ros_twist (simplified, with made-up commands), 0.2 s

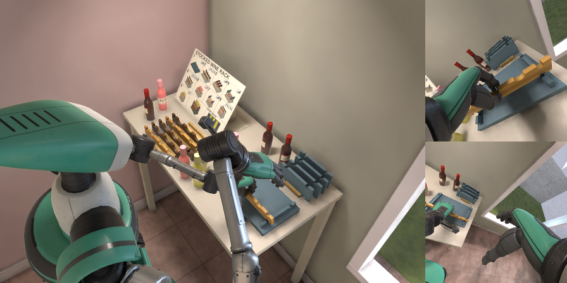R 397 -153 437, 0 0 -100, 100 0 0, 96, tips 15 -12 123, 21 106 124, 4 106 125, -13 107 122, -28 104 102. L 525 45 85, 24 6 -97, -96 -16 -25, 6, tips 15 -38 123, 23 -59 125, 6 -59 124, -9 -41 57, -20 -38 54. Base. Camera 87 -576 1093, 31 64 -70, 91 -42 1

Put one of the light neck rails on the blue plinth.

right_twist: {linear: {x: 0.000, y: 0.000, z: 0.000}, angular: {x: 0.00, y: 0.00, z: 0.00}}
right_gripper: {position: 0.096}
right_thumb: {thumb_x: 0.000, thumb_y: 0.000, thumb_z: 0.000}
right_index: {index_x: 0.000, index_y: 0.000, index_z: 0.000}
right_middle: {middle_x: 0.000, middle_y: 0.000, middle_z: 0.000}
right_ring: {ring_x: 0.000, ring_y: 0.000, ring_z: 0.000}
right_little: {little_x: 0.000, little_y: 0.000, little_z: 0.000}
left_twist: {linear: {x: 0.003, y: -0.003, z: -0.014}, angular: {x: 0.01, y: -0.04, z: 0.01}}
left_gripper: {position: 0.000}
left_thumb: {thumb_x: 0.000, thumb_y: 0.000, thumb_z: 0.000}
left_index: {index_x: 0.000, index_y: 0.000, index_z: 0.000}
left_middle: {middle_x: 0.000, middle_y: 0.000, middle_z: 0.000}
left_ring: {ring_x: 0.000, ring_y: 0.000, ring_z: 0.000}
left_little: {little_x: 0.000, little_y: 0.000, little_z: 0.000}
cmd_vel: {linear: {x: 0.000, y: 0.000}, angular: {z: 0.00}}
